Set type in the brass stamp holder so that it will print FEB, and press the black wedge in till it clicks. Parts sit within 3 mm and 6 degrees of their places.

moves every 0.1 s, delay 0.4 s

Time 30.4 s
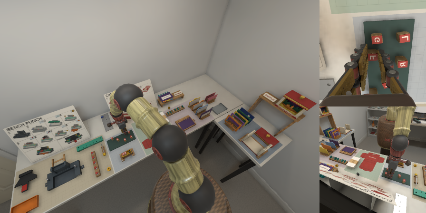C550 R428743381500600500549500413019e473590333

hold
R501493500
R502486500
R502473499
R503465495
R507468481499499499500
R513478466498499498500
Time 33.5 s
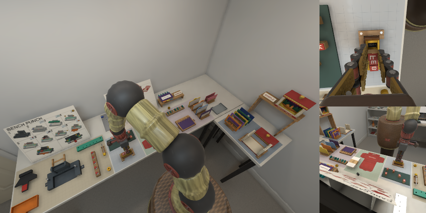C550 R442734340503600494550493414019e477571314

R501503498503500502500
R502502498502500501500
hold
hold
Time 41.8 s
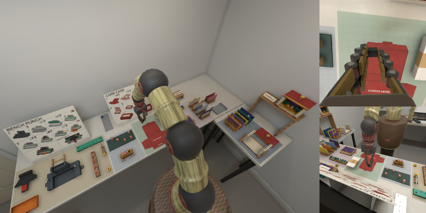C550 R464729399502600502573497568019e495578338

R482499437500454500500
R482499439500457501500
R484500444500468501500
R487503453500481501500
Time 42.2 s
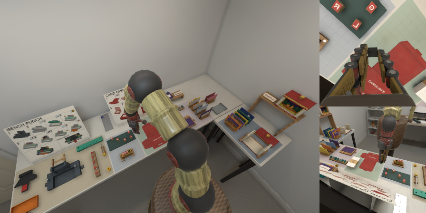C550 R456729373501600506514494599019e489570325

R492507472500492501500
R497511488499498500500
R500509498
R501505501
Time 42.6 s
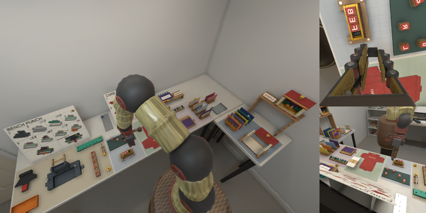C550 R448729349498600507457493590019e484566312

hold
hold
hold
hold
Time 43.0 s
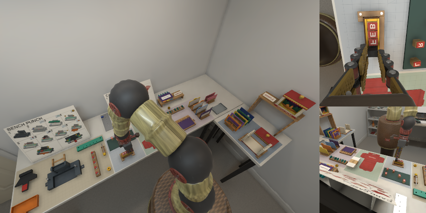C550 R446733341497600506450494586019e481568310

hold
hold
hold
R502498501
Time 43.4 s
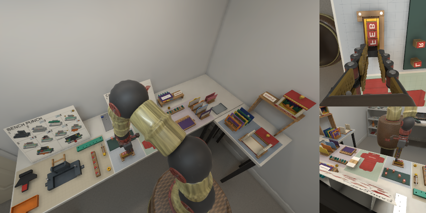C550 R446733341497600506450493586019e480568310

hold
hold
hold
R500501498
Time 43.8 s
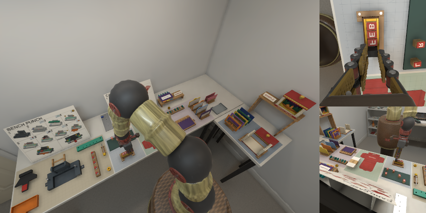C550 R446734341497600506450493587019e481568310

R498503498
R498504498
R499503499500500501500
R501503500
R501503501499500500500
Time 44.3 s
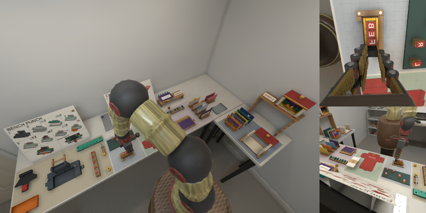C550 R446734341497600506450493587019e480568310

R501504501497500499500
R500505501497500498500
R501503500498500499500
hold
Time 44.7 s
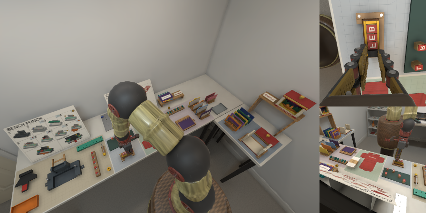C550 R445736341497600506450493586019e479570311

Re491501506
hold
hold
R501501500500500500490
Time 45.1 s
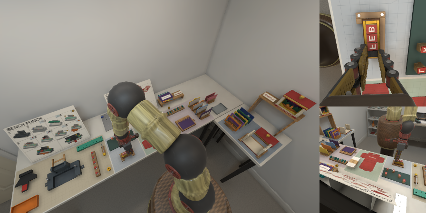C550 R445738341499600502450498587019e478572313

R501502500
R501505500
R501509500
R501512499
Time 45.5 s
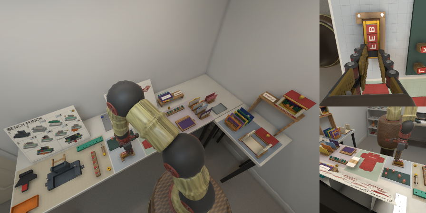C550 R445738341499600502450497587019e477572314

R501515500
R501516499
R501516499
hold
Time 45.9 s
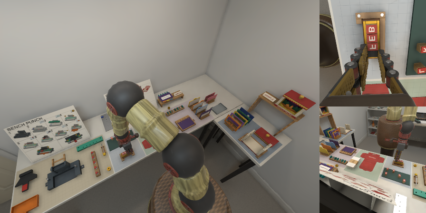C550 R444738342499600502450497587019e476572315

hold
R501511499
R502507499
R502502499
